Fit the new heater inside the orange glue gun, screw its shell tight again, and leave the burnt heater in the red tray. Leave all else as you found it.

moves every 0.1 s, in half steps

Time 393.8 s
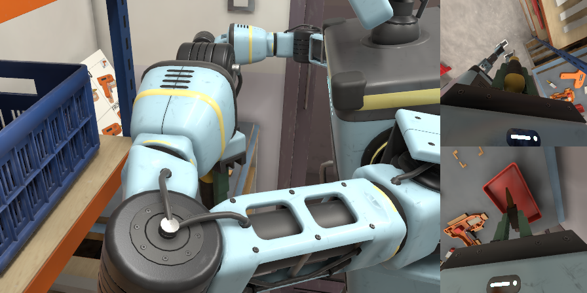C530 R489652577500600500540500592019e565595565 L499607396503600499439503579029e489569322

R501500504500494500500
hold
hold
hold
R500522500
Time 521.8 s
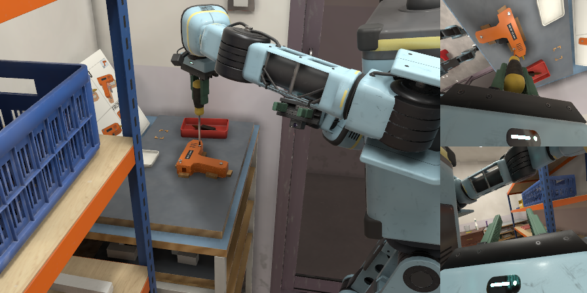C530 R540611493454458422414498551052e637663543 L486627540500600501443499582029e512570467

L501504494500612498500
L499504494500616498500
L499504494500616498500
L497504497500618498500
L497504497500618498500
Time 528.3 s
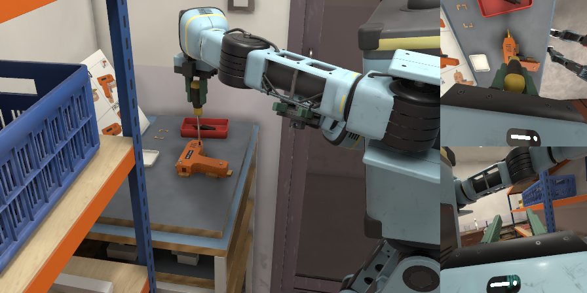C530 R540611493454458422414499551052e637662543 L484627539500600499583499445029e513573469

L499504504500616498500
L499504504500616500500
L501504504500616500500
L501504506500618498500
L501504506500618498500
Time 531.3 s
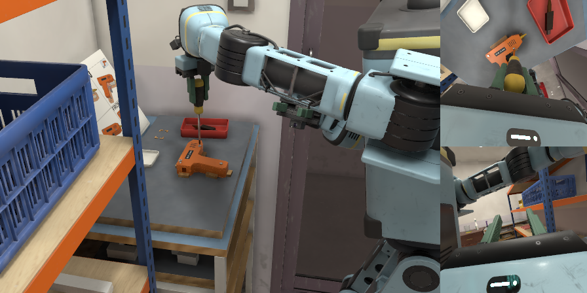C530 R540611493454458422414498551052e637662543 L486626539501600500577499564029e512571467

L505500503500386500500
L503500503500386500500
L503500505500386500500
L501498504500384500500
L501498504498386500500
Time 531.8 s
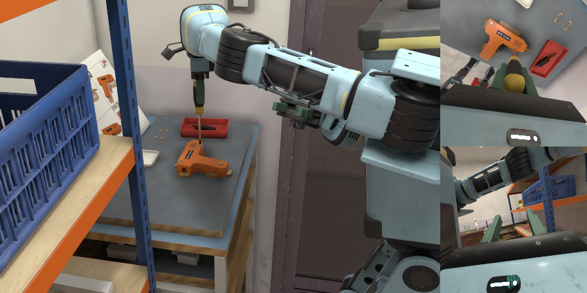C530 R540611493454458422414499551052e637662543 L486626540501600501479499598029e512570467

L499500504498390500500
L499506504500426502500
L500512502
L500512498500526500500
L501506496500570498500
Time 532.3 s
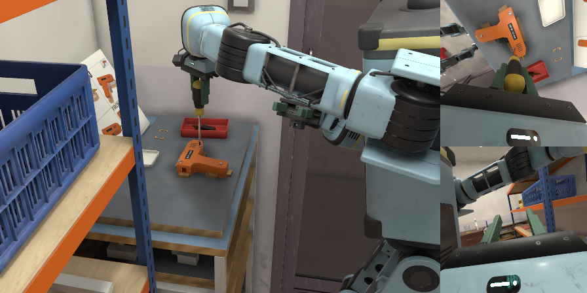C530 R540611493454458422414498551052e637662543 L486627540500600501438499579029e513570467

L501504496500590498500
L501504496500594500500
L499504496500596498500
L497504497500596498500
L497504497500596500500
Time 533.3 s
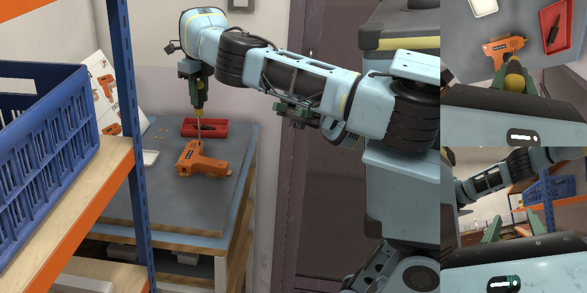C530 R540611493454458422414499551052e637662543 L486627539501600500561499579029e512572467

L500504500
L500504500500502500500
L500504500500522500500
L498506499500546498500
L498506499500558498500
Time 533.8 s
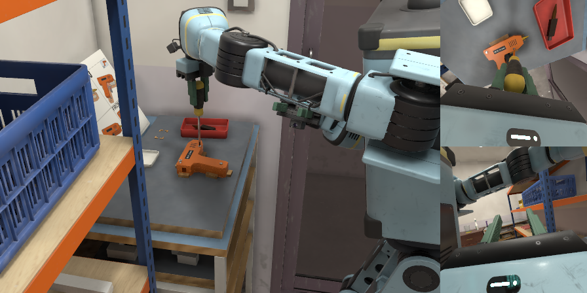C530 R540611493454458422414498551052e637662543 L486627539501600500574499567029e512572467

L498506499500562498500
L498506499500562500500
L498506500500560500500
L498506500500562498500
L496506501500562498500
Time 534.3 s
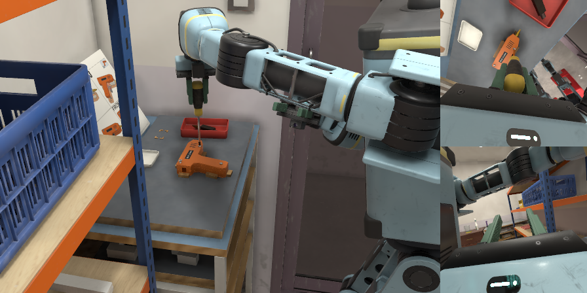C530 R540611493454458422414499551052e638662543 L485628539501600500599499512029e512573467

L498506500500562498500
L498506500500562500500
L499506502500562500500
L499506502498562500500
L499506502498550500500
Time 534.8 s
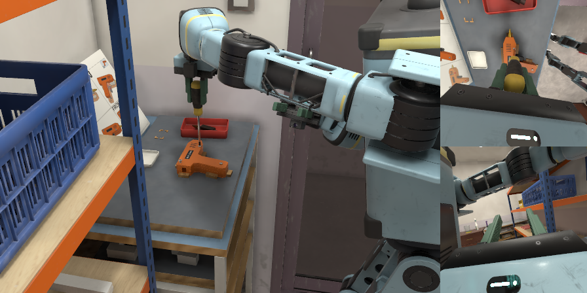C530 R540611493454458422414498551052e638662543 L484628539500600499593499462029e513573469

L498506500500534500500
L500506500500526500500
L500506500500524500500
L500500500500498500500
hold
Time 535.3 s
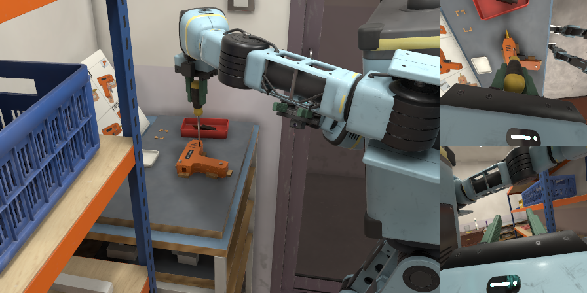C530 R540611493454458422414499551052e638662543 L484628539500600499586499448029e513573469

hold
hold
hold
L500494500500494500500
L500490498500482498500
L501486498500448498500
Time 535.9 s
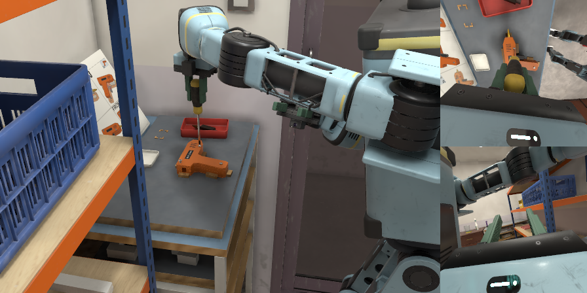C530 R540611493454458422414498551052e637662543 L484626539501600499591499459029e513573469

L503488497500414500500
L502490491500400502500
L498492484500394502500
L492492477500394500500
L486492470500396500500
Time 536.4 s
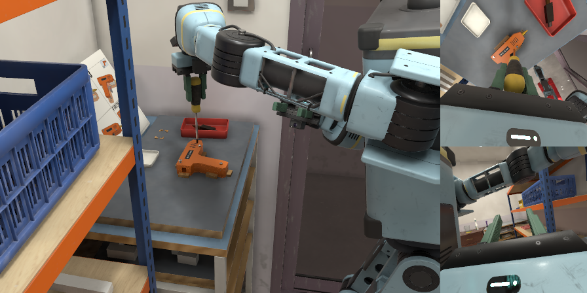C530 R540611493454458422414498551052e637662543 L483623535501600500586499551029e510570464

L483492465500396500500
L482490461500394500500
L480490460500394500500
L478492460500396500500
L478494462500396500500
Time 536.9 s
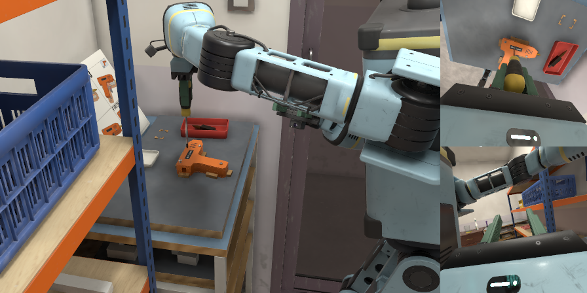C530 R540611493454458422414498551052e637662543 L478621524501600501504499600029e504568453

L481496466500396500500
L483496471500394500500
L485498479498394500500
L489500488498396500500e501486494
L493504498500396500500
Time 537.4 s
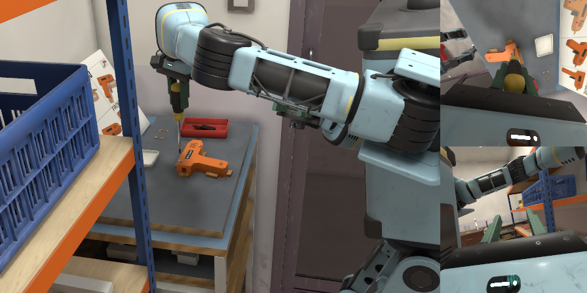C530 R540611493454458422414499551052e637662543 L474621518500600501418499558029e502565446

L496508501500396502500
L497510503500402502500
L499506502500440500500
L498502500500478500500
hold
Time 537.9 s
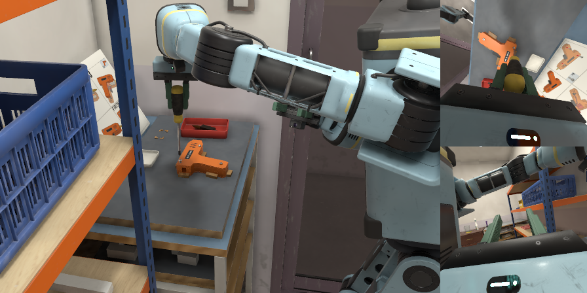C530 R540611493454458422414498551052e637662543 L473622519499600501400499504029e503564447

hold
hold
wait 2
L502512500
L501524498501500498500
L501522498
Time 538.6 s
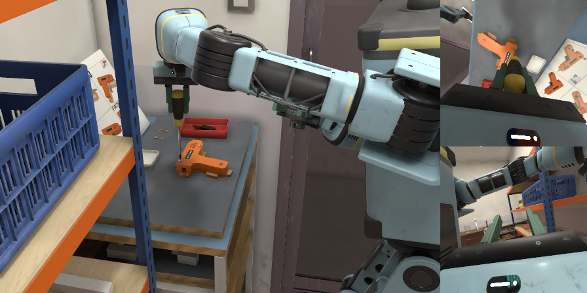C530 R540611493454458422414498551052e637662543 L473625519499600501400499504029e502566447

L500512500
L500510502
L502510500500502500500
L502510500500512500500
L502510500500524498500
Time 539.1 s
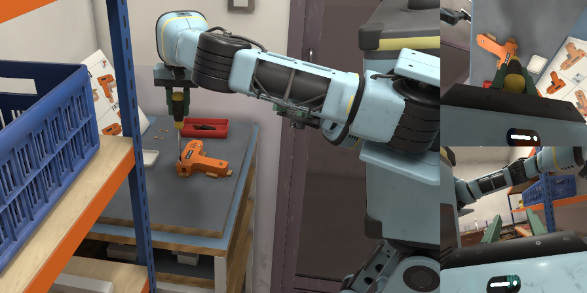C530 R541611493454458422414498551052e637662543 L473626518499600502401499510029e502567446

L502510500500538498500
L502510500500552498500
L503510497500562498500
L503510497500566498500
L503510497500570498500
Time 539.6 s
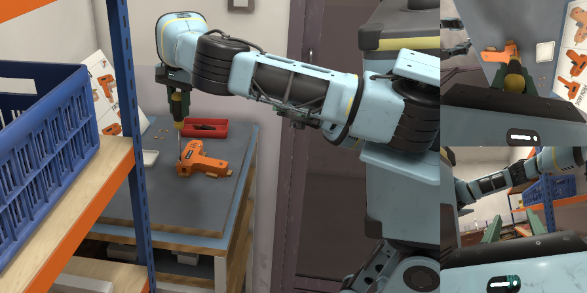C530 R541611493454458422414499551052e638662543 L474627518500600502419499559029e502568446

L503510495500570498500
L501510496500570498500
L501510496500570498500
L501510496500570498500
L501510496500570498500
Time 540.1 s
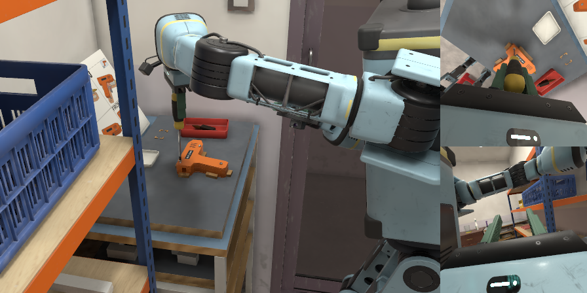C530 R541611493454458422414499551052e637662543 L474627517500600502472499596029e501569445

L499510496500570498500
L499510496498572499500
L499510494498584499500
L497510495498596499500
L497510495498606499500
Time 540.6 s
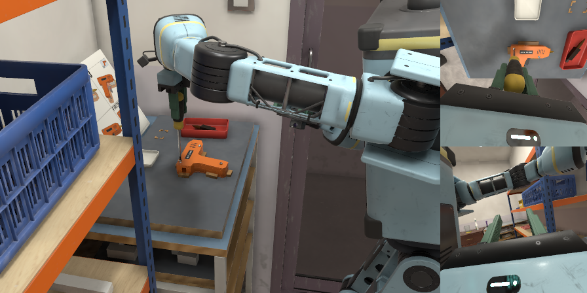C530 R541611493454458422414498551052e637662543 L474627516501600500548499588029e501570445

L495510495498610499500
L495510495498612499500
L493510498498612499500
L494510499498612499500
L494510499498612500500
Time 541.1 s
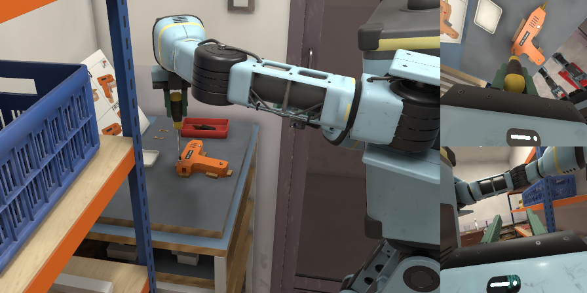C530 R541611493454458422414498551052e637662543 L472627516501600499600499501029e501572446

L494510501498614500500
L494510501498616500500
L495510503500618500500
L497510503500618500500
L497510505498618500500e503500505
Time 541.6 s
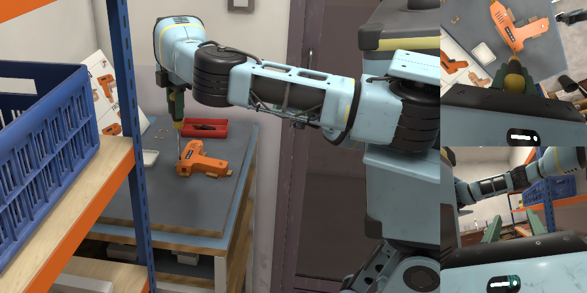C530 R541611493454458422414498551052e637662543 L472627517499600499547500412029e501573446

L499510506498616500500
L499510506500618500500
L501510504500620498500
L501510504500620498500
L503510503500616500500
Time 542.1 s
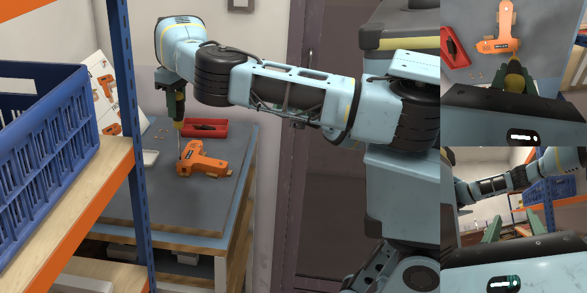C530 R541611493454458422414498551052e638662543 L472627518499600500442499419029e502573447

L503510503500582500500
L500510502500536500500
hold
L500510500
hold
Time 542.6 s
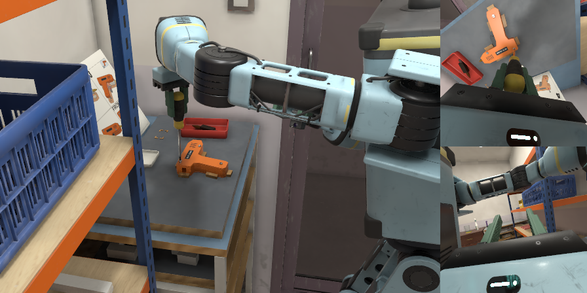C530 R541611493454458422414498551052e637662543 L472627519498600501423499436029e502574447

hold
hold
L500500500500494500500
L498490500500482500500
L498488499500444500500
L497492497500406500500
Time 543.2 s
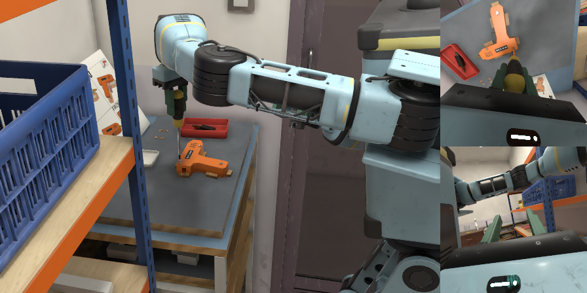C530 R540611493454458422414498551052e637662543 L472625518498600500438499422029e501573447

L497500497500390500500
L497502497500388502500
L497500495500386502500
L499500494500388500500
L501500494500388500500
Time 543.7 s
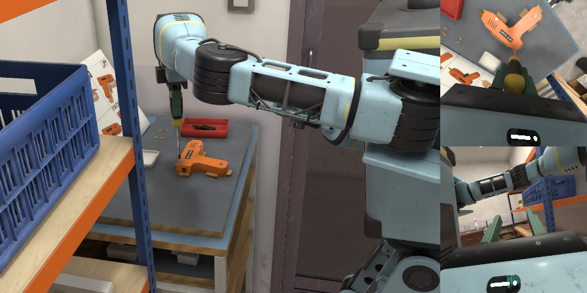C530 R540611493454458422414498551052e637662543 L471625517498600499528499404029e502572447

L503502495500386500500e499490496
L503500495500386502500
L503500495500386502500
L503500497500386500500
L503502497500388500500
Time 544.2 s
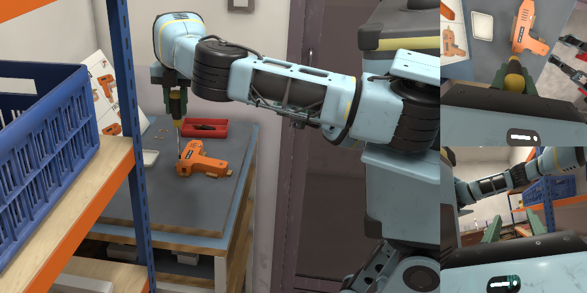C530 R540611493454458422414498551052e637662543 L472625516501600498599499490029e501570446

L506500499500386502500
L506500499500386502500
L506500501500386500500
L505500503500386500500
L503500503500386500500
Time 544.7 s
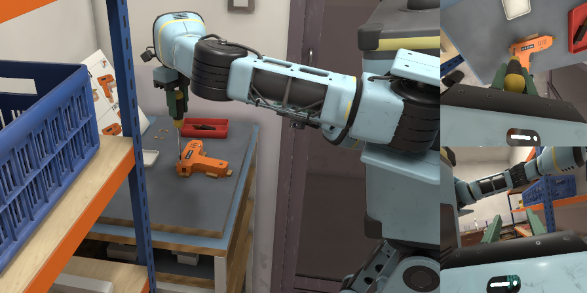C530 R540611493454458422414498551052e637662543 L473625516502600500565499576029e501569445

L503500505500388500500
L503500505500386502500
L503500505500386502500
L501500504500386500500e503488503
L499502504500394500500
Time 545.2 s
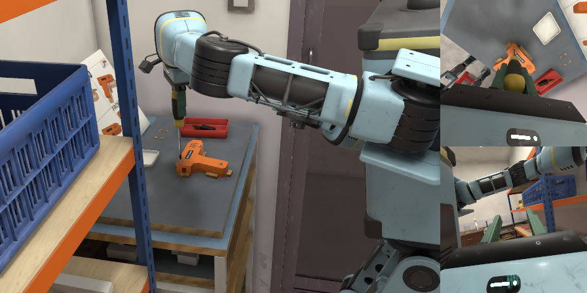C530 R540611493454458422414498551052e637662543 L474625517501600501454499589029e501568445

L499508504500434500500
L500514500500484500500
L500510498500546500500
L501504496500592498500
L501504494500610498500
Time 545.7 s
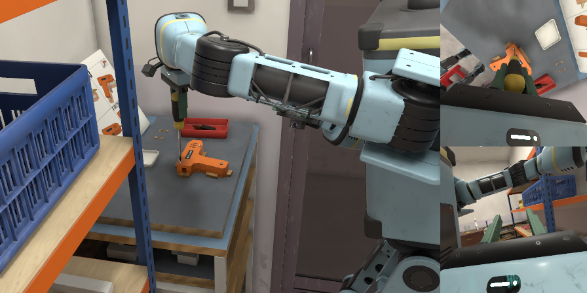C530 R540611493454458422414498551052e637662543 L474627517501600501459499591029e501568445

L499504494500616498500
L499504494500618498500
L497504495500616498500
L497504495500614500500
L495504495500616500500
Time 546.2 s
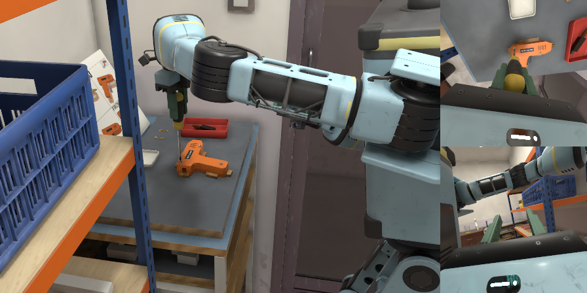C530 R540611493454458422414499551052e638662543 L473627516502600500561499579029e501571445

L495504497498616499500
L494504499498616500500
L494504499498616500500
L494504499500616498500
L494504501500616500500
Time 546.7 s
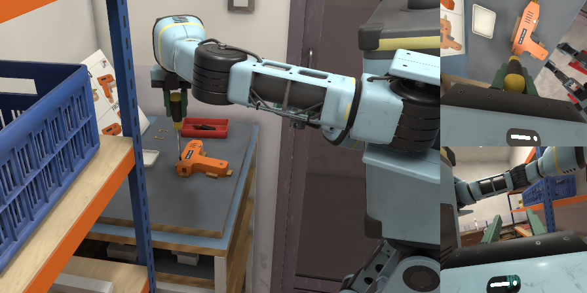C530 R541611493454458422414498551052e637662543 L472627516501600499598499482029e501572446

L497504503500616500500
L497504505498616500500
L497504505498616500500
L499504504500616500500
L499504504500616500500
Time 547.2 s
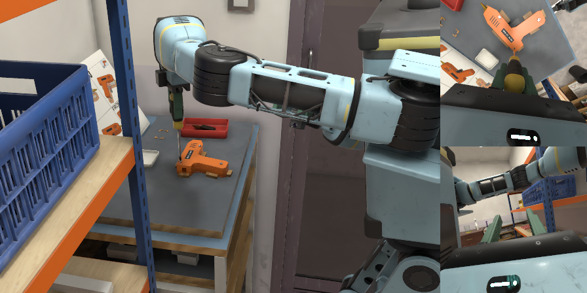C530 R540611493454458422414498551052e637662543 L471627517499600499529500404029e501573447

L501504506500616500500
L501504506500616500500
L503504505500618500500
L503504503500608500500e500496500
L502504501500566500500
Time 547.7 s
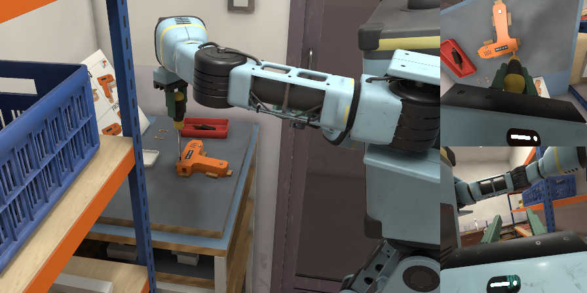C530 R540611493454458422414498551052e637662543 L472627518499600501430500428029e501573447

L500504502500524500500
hold
L500504500
L500502500
L500496500500494500500
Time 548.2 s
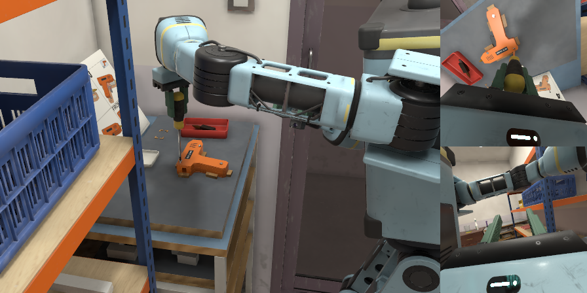C530 R540611493454458422414499551052e638662543 L472627519499600501423499436029e501573447

L498490500500482500500
L498488499500446500500
L497494497500406500500
L497500497500390502500
L497500497500386502500
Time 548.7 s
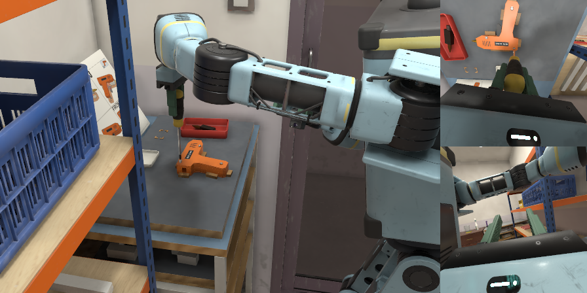C530 R540611493454458422414498551052e637662543 L472625518498600500475499403029e502572447

L497500495500388500500
L499500494500388500500
L501500494500386500500
L501500496500388502500
L503500495500386502500
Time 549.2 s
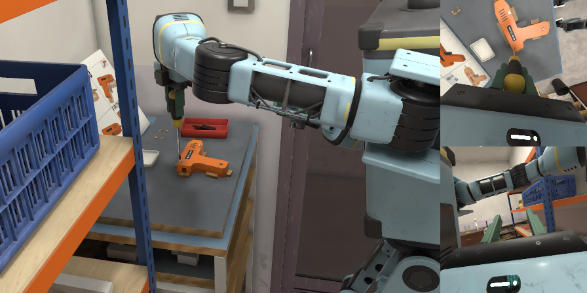C530 R540611493454458422414498551052e637662543 L471625517499600499573500431029e502571447

L503500495500386500500
L503498495500386500500
L505500497500386500500
L506500499500386502500e499490496
L506500501500386500500
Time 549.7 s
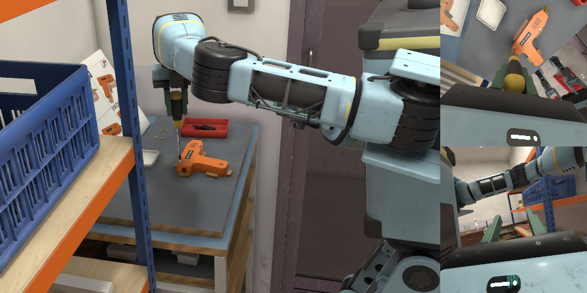C530 R540611493454458422414499551052e638662543 L473625516501600499595500532029e501570445

L506500501500386500500
L504502501500386500500
L503500503500386502500
L503498505500386502500
L503498505500386500500
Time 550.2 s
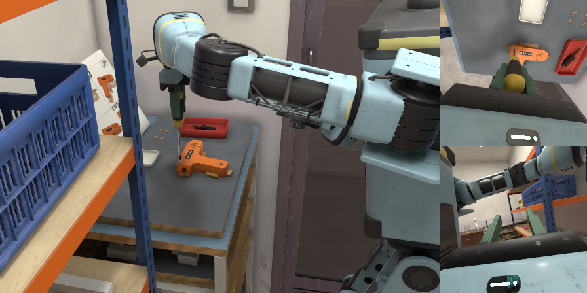C530 R540611493454458422414499551052e637662543 L474625516501600501516499599029e501569445

L503500505500386500500
L501500506500388500500e503488505
L499502506500396500500
L499506502500434500500
L500514500500484500500
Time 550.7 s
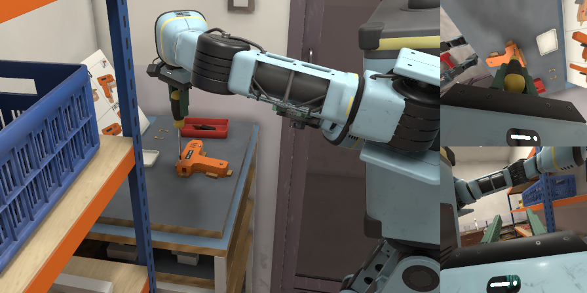C530 R540611493454458422414498551052e638662543 L474626518501600502431499572029e502567446

L501510498500544500500
L501504496500592500500
L499504494500614498500
L499504494500616498500
L499504494500616500500
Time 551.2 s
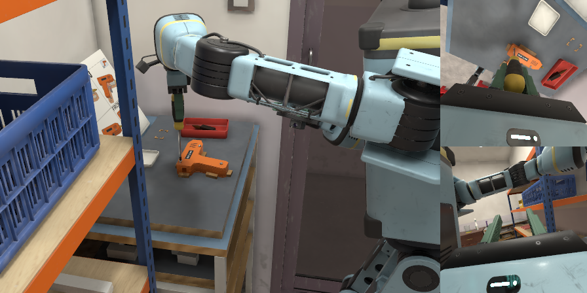C530 R540611493454458422414499551052e638662543 L474627517502600501501499600029e501569445

L497504495500616500500
L495504495500618498500
L495504497500618498500
L495504497500616500500
L494504499500616500500
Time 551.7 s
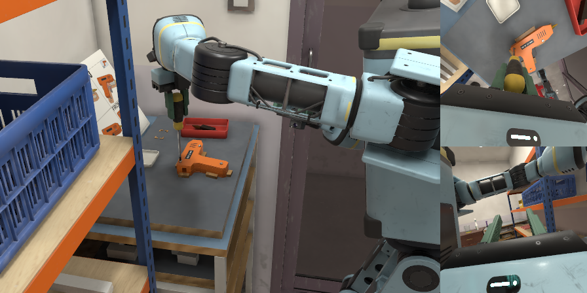C530 R540611493454458422414499551052e638662543 L473627516502600499584499555029e501571445

L494504499500616500500
L494504501500616500500
L495504503500618500500
L495504503500618500500
L497504505500618500500
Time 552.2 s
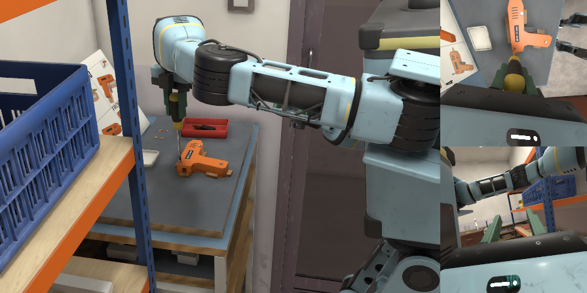C530 R540611493454458422414499551052e638662543 L472627516500600499581499442029e501572446

L497504505500616500500
L499504506500616500500
L499504506500616500500
L501504506500618500500
L501504506500618500500
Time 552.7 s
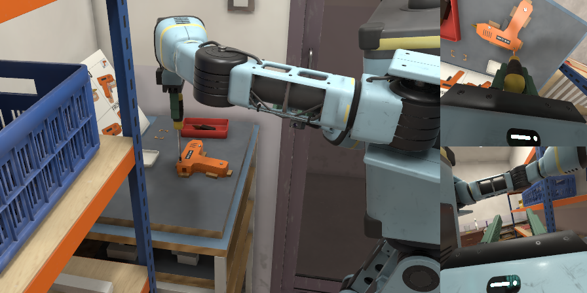C530 R540611493454458422414498551052e638662543 L472627518498600500486500401029e502573447

L503504503500618500500
L503504503500610500500
L502504501500568500500
L500504502500524500500
hold
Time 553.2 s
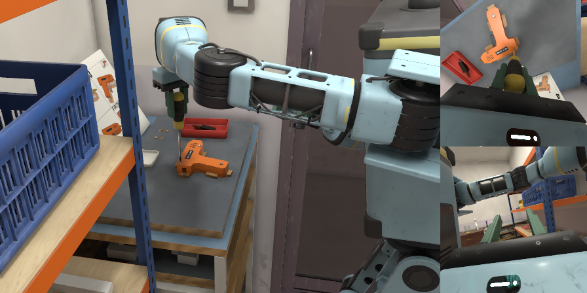C530 R540611493454458422414498551052e638662543 L472627519499600501423500436029e501574447

hold
L500496500500496500500
L498490500500482500500
L498488499500444500500e500486500
L497494497500408500500e500486500
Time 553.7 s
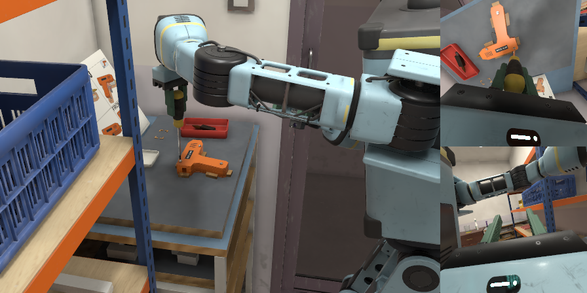C530 R540611493454458422414498551052e637662543 L472625519499600500438500422029e502573447

L497500495500392502500
L497498495500386502500
L497500497500386500500
L499500496500388500500
L501500496500388500500
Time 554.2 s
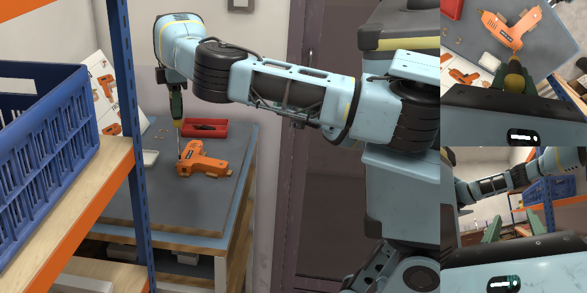C530 R540611493454458422414498551052e637662543 L471625517499600499537499407029e502571447

L502500493500386502500
L502500493500386502500
L503500495500386500500
L503500497500386500500
L506500499500386500500
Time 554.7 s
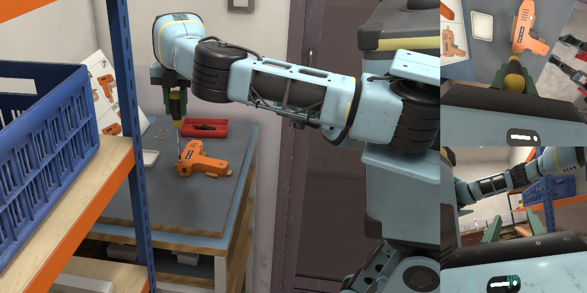C530 R540611493454458422414498551052e637662543 L472625516500600498598499479029e501571446

L506500499500386502500
L506500499500386502500
L504500501500386500500e501490498
L505500503500386500500
L505500503500386500500
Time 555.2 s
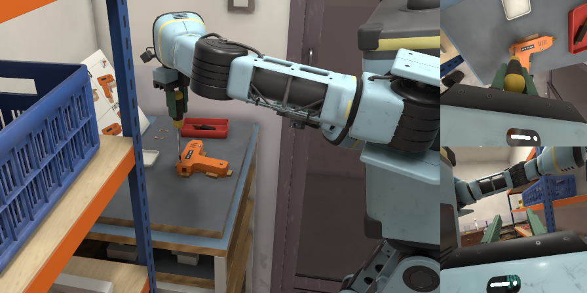C530 R540611493454458422414498551052e637662543 L473625516501600500556499583029e501569445

L505500503500388500500
L503500503500386500500
L501500506500386502500
L499500506499386502500
L499500506500394500500
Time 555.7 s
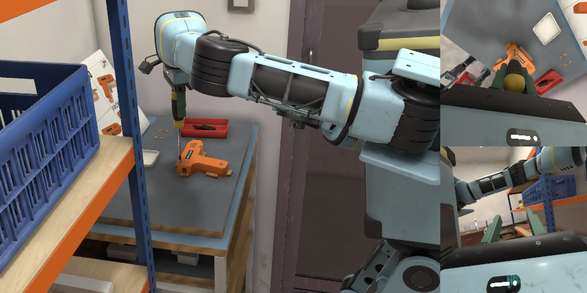C530 R540611493454458422414499551052e637662543 L474626517501600501464499593029e501568445

L501506504500434500500
L500512500500484500500
L500510498500546500500
L501504494500592498500
L501504494500610498500
